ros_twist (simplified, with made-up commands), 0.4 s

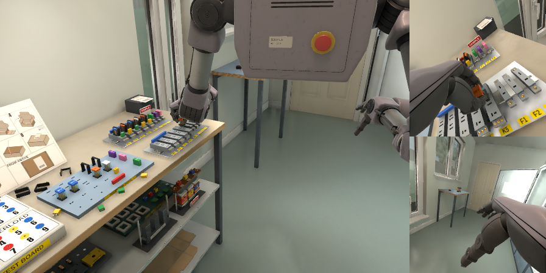R 316 -239 211, 45 38 -81, 89 -17 42, 96, tips 15 -12 123, 26 105 124, 5 106 125, -16 106 122, -40 102 103. L 476 501 80, 0 1 -100, -23 -97 -1, 22, tips 15 -30 123, 22 -66 125, 5 -66 125, -12 -43 55, -28 -40 51. Base. Camera -803 2 655, 86 26 -44, 27 -96 -3

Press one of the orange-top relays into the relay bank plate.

right_twist: {linear: {x: 0.000, y: 0.000, z: 0.000}, angular: {x: 0.00, y: 0.00, z: 0.00}}
right_gripper: {position: 0.096}
right_thumb: {thumb_x: 0.000, thumb_y: 0.000, thumb_z: 0.000}
right_index: {index_x: 0.000, index_y: 0.000, index_z: 0.000}
right_middle: {middle_x: 0.000, middle_y: 0.000, middle_z: 0.000}
right_ring: {ring_x: 0.000, ring_y: 0.000, ring_z: 0.000}
right_little: {little_x: 0.000, little_y: 0.000, little_z: 0.000}
left_twist: {linear: {x: -0.003, y: 0.002, z: -0.013}, angular: {x: 0.00, y: 0.00, z: 0.00}}
left_gripper: {position: 0.007}
left_thumb: {thumb_x: 0.000, thumb_y: 0.000, thumb_z: 0.000}
left_index: {index_x: 0.000, index_y: 0.000, index_z: 0.000}
left_middle: {middle_x: 0.000, middle_y: 0.000, middle_z: 0.000}
left_ring: {ring_x: 0.000, ring_y: 0.000, ring_z: 0.000}
left_little: {little_x: 0.000, little_y: 0.000, little_z: 0.000}
cmd_vel: {linear: {x: 0.000, y: 0.000}, angular: {z: 0.000}}
